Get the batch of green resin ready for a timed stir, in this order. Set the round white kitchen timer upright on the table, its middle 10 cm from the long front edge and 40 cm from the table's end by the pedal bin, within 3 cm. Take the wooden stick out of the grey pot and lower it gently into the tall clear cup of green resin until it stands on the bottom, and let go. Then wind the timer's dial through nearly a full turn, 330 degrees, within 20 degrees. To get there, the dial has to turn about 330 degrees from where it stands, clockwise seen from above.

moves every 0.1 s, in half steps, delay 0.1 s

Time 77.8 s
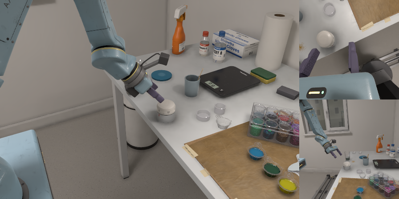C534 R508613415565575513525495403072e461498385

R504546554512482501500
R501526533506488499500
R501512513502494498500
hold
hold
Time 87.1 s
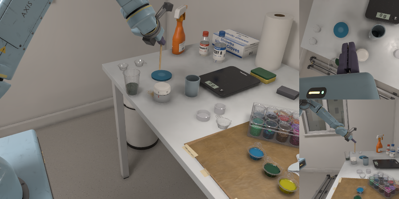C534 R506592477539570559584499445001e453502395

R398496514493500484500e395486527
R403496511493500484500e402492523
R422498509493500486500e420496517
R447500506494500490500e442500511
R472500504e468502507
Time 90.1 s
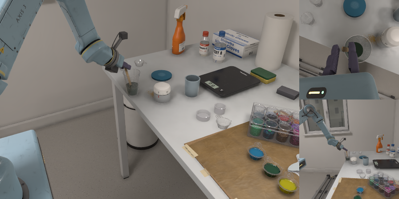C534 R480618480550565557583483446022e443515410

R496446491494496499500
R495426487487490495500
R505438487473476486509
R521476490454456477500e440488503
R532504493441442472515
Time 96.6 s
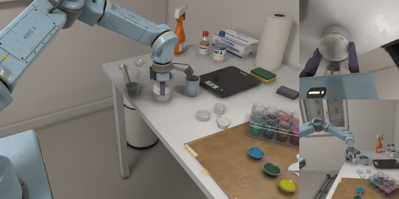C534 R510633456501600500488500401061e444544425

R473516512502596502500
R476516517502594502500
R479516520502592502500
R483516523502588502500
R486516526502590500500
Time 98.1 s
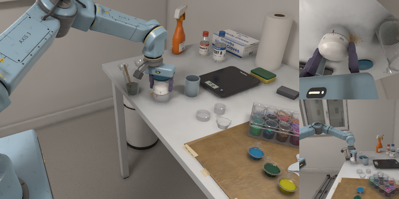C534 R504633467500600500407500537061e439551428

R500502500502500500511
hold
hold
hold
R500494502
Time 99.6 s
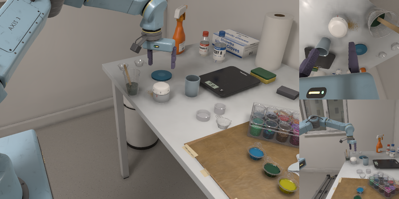C534 R502609467500600500407499537072e437536423

hold
hold
hold
hold
hold
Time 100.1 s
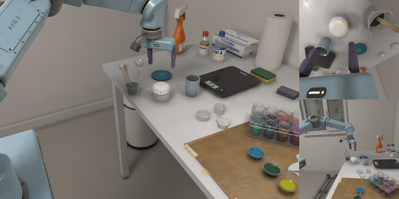C534 R502608467499600500407499537072e437536423

hold
hold
hold
hold
hold
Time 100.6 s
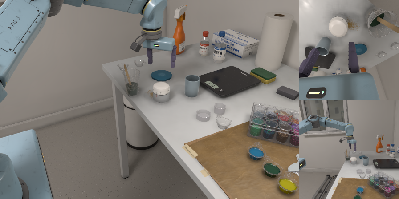C534 R502608467499600500407499537072e437536423

hold
hold
hold
hold
hold
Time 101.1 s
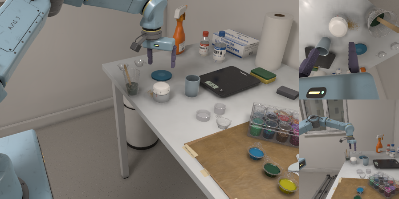C534 R502608467499600500407499537072e437536423

hold
hold
hold
hold
hold
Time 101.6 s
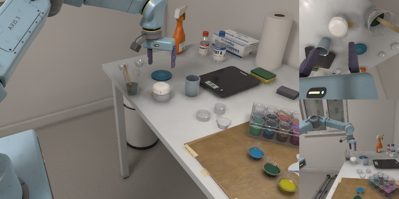C534 R502608467499600500407499537072e437536423

done
